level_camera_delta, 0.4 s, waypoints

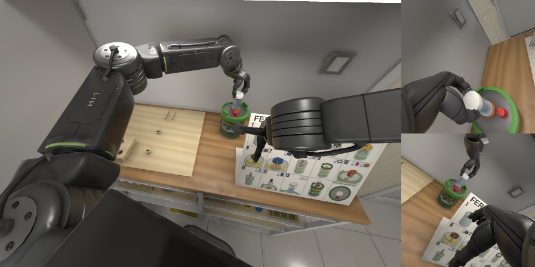R 169 318 227, 0 100 0, 41 0 91, 81, tips 13 -10 103, 18 89 104, 3 90 105, -11 90 102, -24 88 86. L 164 323 500, 0 100 0, -82 0 -57, 35, tips 12 -13 104, 20 -61 105, 5 -61 105, -8 -36 47, -18 -35 43. Base. Head 24 49. Camera 1423, 0 76 65, 100 0 0

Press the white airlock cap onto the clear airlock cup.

R500500500500500500500 L502502501495500507485t503467490i498517495m500517494r500500500l500500500 B500500500
